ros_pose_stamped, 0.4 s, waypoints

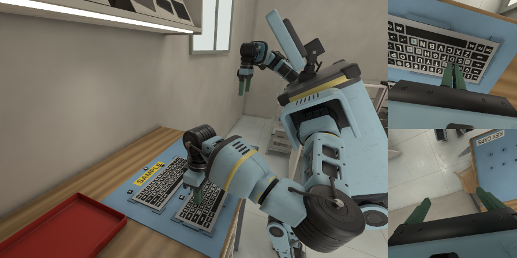R 425 -80 251, 0 0 -100, 0 100 0, 110. L 359 534 29, 0 0 -100, -9 100 0, 5. Base. Camera 145 928 462, 47 -79 -40, -86 -51 1
right_pose: {position: {x: 0.4246, y: -0.0805, z: 0.2507}, orientation: {x: 0.000, y: -1.000, z: 0.000, w: 0.000}}
right_gripper: {position: 0.1100}
left_pose: {position: {x: 0.3591, y: 0.5336, z: 0.0286}, orientation: {x: 0.043, y: -0.999, z: 0.001, w: 0.000}}
left_gripper: {position: 0.0047}
base: {forward: 0.0000, left: 0.0000, turn_left: 0.000}

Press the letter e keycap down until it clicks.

left_pose: {position: {x: 0.3592, y: 0.5335, z: 0.0156}, orientation: {x: 0.043, y: -0.999, z: 0.002, w: 0.000}}
left_gripper: {position: 0.0074}
base: {forward: -0.0001, left: 0.0001, turn_left: 0.000}
